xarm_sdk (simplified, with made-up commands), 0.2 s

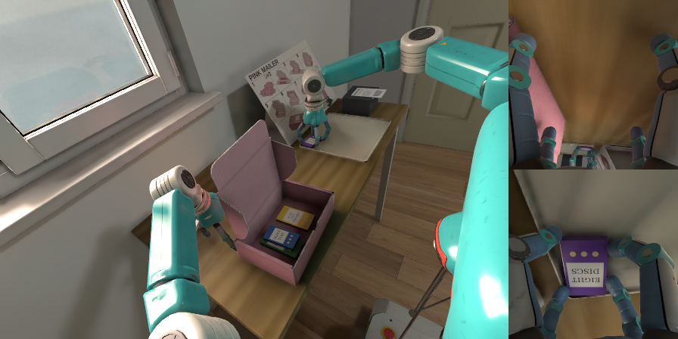R 568 -356 760, 2 0 -100, -58 82 -1, 62, tips 0 -47 123, 27 0 123, 0 28 123, -48 0 122. L 589 107 782, -4 -38 -92, 65 69 -32, 126, tips 0 72 123, 73 0 123, 0 -73 123, -73 0 123. Base. Camera 205 341 1273, 57 -55 -61, -78 -59 -20
right.set_servo_cartesian([568.4, -356.0, 760.5, -179.5, 0.8, -144.8])
right.set_gripper_position(415)
right.move_thumb(0.0, -47.1, 122.9)
right.move_index(27.4, 0.0, 123.5)
right.move_middle(0.0, 27.9, 123.5)
right.move_ring(-47.6, 0.0, 122.1)
left.set_servo_cartesian([588.6, 106.8, 782.4, -161.1, 12.7, 140.9])
left.set_gripper_position(850)
left.move_thumb(0.0, 72.2, 122.5)
left.move_index(72.6, 0.0, 122.9)
left.move_middle(0.0, -72.9, 122.9)
left.move_ring(-72.7, 0.0, 123.0)
base.move(0.0, 0.0, 0.0)

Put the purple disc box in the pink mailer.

right.set_servo_cartesian([566.6, -357.4, 756.9, -179.7, -0.1, -144.8])
right.set_gripper_position(508)
right.move_thumb(0.0, -42.1, 122.9)
right.move_index(47.4, 0.0, 122.5)
right.move_middle(0.0, 47.9, 122.5)
right.move_ring(-42.5, 0.0, 123.1)
left.set_servo_cartesian([589.1, 106.6, 782.1, -161.1, 12.7, 140.9])
left.move_index(73.0, 0.0, 122.7)
left.move_middle(0.0, -72.8, 122.9)
left.move_ring(-73.1, 0.0, 122.7)
